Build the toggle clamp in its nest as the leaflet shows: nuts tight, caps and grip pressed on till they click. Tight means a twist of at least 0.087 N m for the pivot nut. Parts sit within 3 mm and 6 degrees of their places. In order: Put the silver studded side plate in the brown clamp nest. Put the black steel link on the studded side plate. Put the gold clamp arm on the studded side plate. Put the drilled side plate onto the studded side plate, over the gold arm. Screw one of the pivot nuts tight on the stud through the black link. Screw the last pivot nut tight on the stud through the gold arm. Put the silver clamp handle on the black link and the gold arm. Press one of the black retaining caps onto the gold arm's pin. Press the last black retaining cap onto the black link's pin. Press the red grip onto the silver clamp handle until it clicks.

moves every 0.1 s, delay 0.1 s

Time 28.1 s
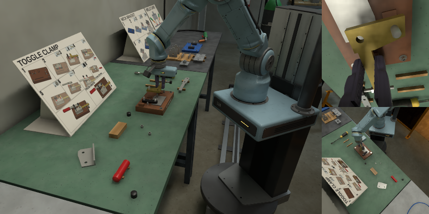C529 R498614497500600500404500530015e544509459

R500500500
R498502500499500499500
R498503500
R499504500
R500504500
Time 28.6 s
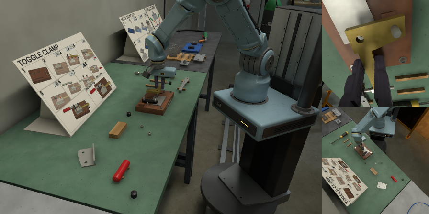C529 R497615497501600499404501530015e543509460

R500504501
R500504500
R501504500
R501505500
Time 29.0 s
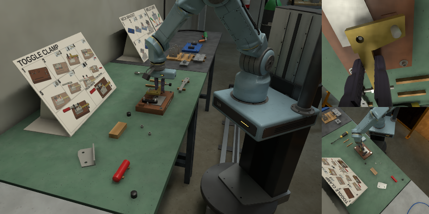C529 R497617497501600499404501530015e542511460

R500505500
R500504500
R500504500
R500504500
